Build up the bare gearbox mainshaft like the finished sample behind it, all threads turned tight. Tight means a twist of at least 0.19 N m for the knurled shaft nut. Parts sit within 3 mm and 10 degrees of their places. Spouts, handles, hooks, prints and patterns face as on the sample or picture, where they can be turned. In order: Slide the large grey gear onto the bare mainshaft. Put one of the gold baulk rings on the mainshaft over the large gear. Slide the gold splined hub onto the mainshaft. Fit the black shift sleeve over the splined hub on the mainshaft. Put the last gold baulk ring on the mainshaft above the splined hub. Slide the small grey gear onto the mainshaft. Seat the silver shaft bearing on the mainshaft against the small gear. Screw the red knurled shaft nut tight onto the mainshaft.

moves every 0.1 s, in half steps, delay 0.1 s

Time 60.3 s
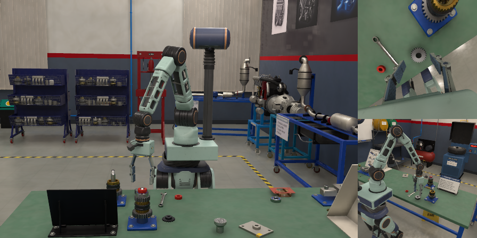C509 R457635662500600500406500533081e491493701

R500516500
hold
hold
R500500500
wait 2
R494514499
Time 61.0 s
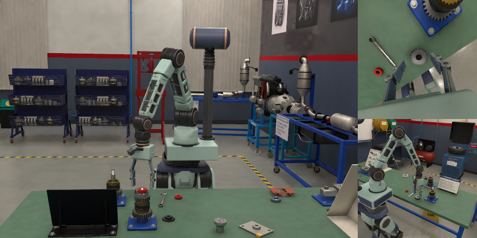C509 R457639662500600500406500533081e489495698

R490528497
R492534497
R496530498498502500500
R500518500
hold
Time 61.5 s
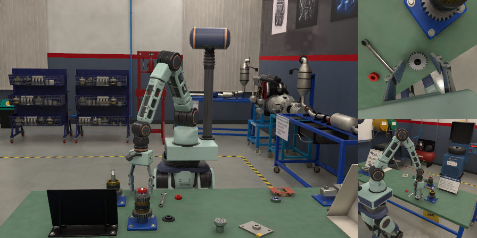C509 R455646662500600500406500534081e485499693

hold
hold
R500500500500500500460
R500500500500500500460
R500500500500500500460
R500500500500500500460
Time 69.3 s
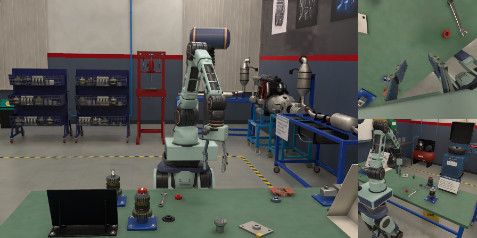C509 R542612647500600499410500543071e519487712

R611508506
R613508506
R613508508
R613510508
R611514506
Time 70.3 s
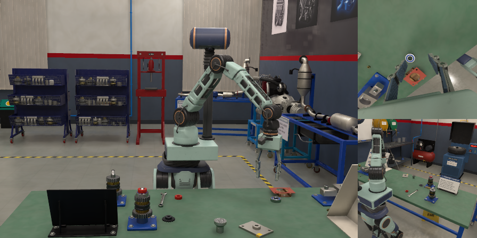C509 R601624651499600500410499543071e548502701

R542576502
R520564500
R508546499
R502526500
R498512500
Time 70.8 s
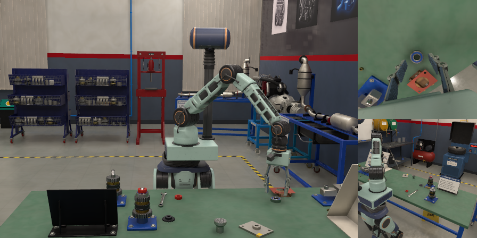C509 R609640651500600500410500543071e559513695

hold
hold
hold
hold
R500512498
R502524498
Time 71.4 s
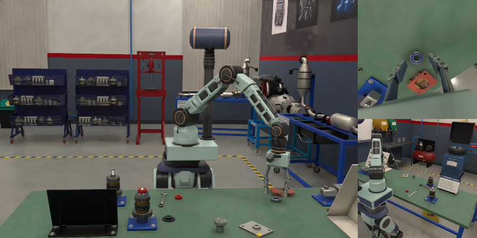C509 R609641651500600500410500543071e559514695

R502528498500500498500
R502522498
R500512500
R500504500
R500500500
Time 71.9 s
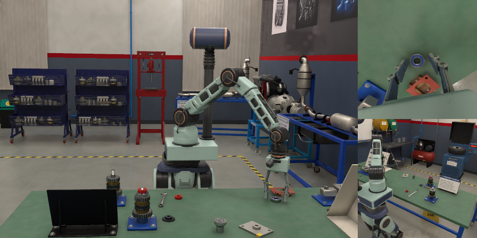C509 R609647651501600500410501543071e561517693

hold
R502500500500500500460
R500500500500500500460
R500500500500500500460
R500500500500500500460
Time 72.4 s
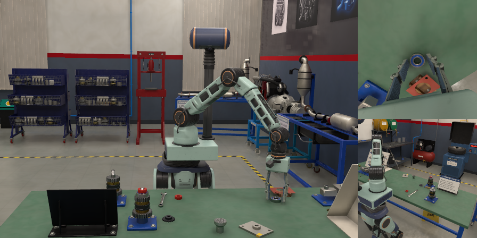C509 R609647651501600500410501543052e561517693

R500500500500500500460
R500500500500500500490
R500496500500500500490
R500482500500500500490
R500462500
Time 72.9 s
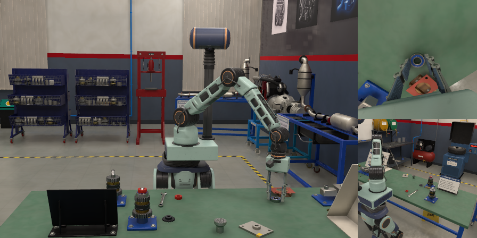C509 R609647651501600500410501543046e561517693

R500438500
R496420500
R482406500
R464402497
R437414496
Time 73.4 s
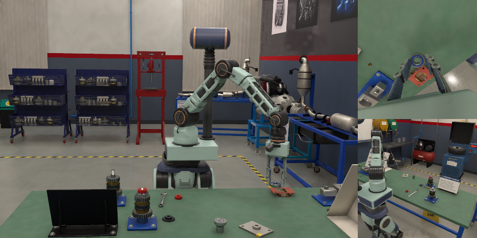C509 R607627651501600499410501543046e555507698

R415434496
R401454495
R391468494
R387482492
R389490492
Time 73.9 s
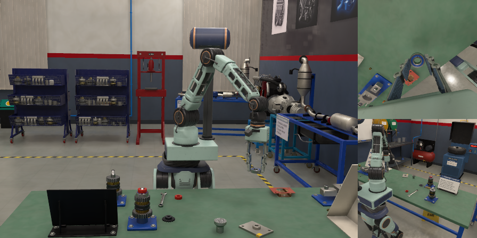C509 R582612649502600499410502543046e537494706

R387492492
R387492494
R389492494
R387492494
R389490494
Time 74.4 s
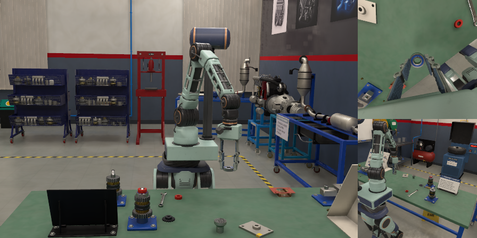C509 R551610647502600499410502543046e523488711

R387492492
R389492494
R389492494
R387492494
R387492492
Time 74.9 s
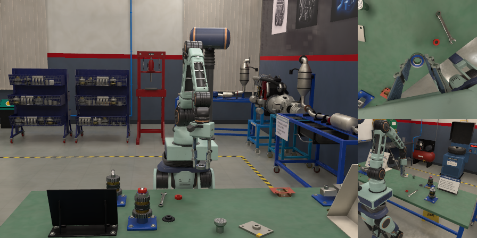C509 R521608645502600499410502543046e514486715

R387492492
R389490492
R387492494
R387492494
R389492492
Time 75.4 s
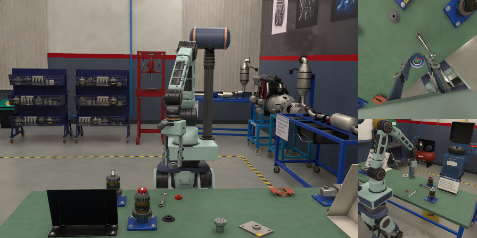C509 R490606643502600499410502543046e507486714

R389492492
R387492494
R387492494
R389492494
R387492492
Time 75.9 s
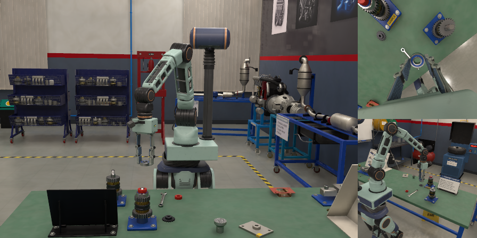C509 R459604641501600499410501543046e499489707

R389494492
R393498494
R405508495
R427516497
R458522498
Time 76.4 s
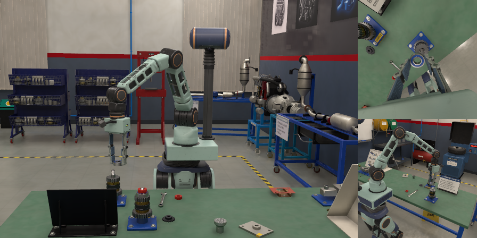C509 R431604640501600499410501543046e487496697

R484524497
R498516498
R500506500
hold
hold
